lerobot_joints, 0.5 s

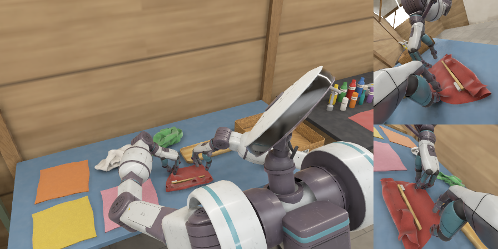R joints 68 35 -55 100 39 -67 28, 761 -76 847, 0 0 -100, 91 41 0, 37, tips 18 28 153, 31 85 154, 4 86 154. L joints 77 22 -50 60 91 -80 -77, 815 71 824, 0 -11 -99, 15 98 -10, 0, tips 20 -49 153, 35 -61 154, 3 -60 154. Torso joints 481. Base. Camera -342 420 1898, 78 -30 -55, -38 -92 -4
{"right_j1.pos": 67.7, "right_j2.pos": 35.0, "right_j3.pos": -54.8, "right_j4.pos": 100.1, "right_j5.pos": 38.6, "right_j6.pos": -67.0, "right_j7.pos": 28.1, "right_grip.pos": 31, "right_thumb_x.pos": 18.4, "right_thumb_y.pos": 28.2, "right_thumb_z.pos": 152.6, "right_index_x.pos": 31.1, "right_index_y.pos": 84.9, "right_index_z.pos": 154.2, "right_middle_x.pos": 4.4, "right_middle_y.pos": 85.9, "right_middle_z.pos": 153.7, "left_j1.pos": 77.0, "left_j2.pos": 22.0, "left_j3.pos": -49.6, "left_j4.pos": 59.7, "left_j5.pos": 90.9, "left_j6.pos": -80.0, "left_j7.pos": -77.1, "left_grip.pos": 0, "left_thumb_x.pos": 20.4, "left_thumb_y.pos": -48.6, "left_thumb_z.pos": 153.2, "left_index_x.pos": 34.8, "left_index_y.pos": -61.1, "left_index_z.pos": 153.6, "left_middle_x.pos": 3.3, "left_middle_y.pos": -60.5, "left_middle_z.pos": 154.2, "t1.pos": 481.3, "forward.pos": 0.0, "left.pos": 0.0, "turn_left.pos": 0.0}

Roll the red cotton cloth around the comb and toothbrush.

{"right_j1.pos": 70.6, "right_j2.pos": 35.8, "right_j3.pos": -56.1, "right_j4.pos": 95.5, "right_j5.pos": 52.9, "right_j6.pos": -61.5, "right_j7.pos": 7.7, "right_grip.pos": 42, "right_thumb_x.pos": 21.0, "right_thumb_y.pos": 22.8, "right_thumb_z.pos": 153.3, "right_index_x.pos": 30.2, "right_index_y.pos": 93.3, "right_index_z.pos": 154.4, "right_middle_x.pos": 5.3, "right_middle_y.pos": 93.0, "right_middle_z.pos": 154.8, "left_j1.pos": 75.5, "left_j2.pos": 22.1, "left_j3.pos": -46.2, "left_j4.pos": 58.3, "left_j5.pos": 95.2, "left_j6.pos": -80.4, "left_j7.pos": -80.9, "left_grip.pos": 0, "left_thumb_x.pos": 25.4, "left_thumb_y.pos": -82.7, "left_thumb_z.pos": 137.1, "left_index_x.pos": 28.2, "left_index_y.pos": -44.1, "left_index_z.pos": 144.8, "left_middle_x.pos": 6.6, "left_middle_y.pos": -49.2, "left_middle_z.pos": 148.1, "t1.pos": 481.4, "forward.pos": -0.1, "left.pos": 0.0, "turn_left.pos": 0.0}
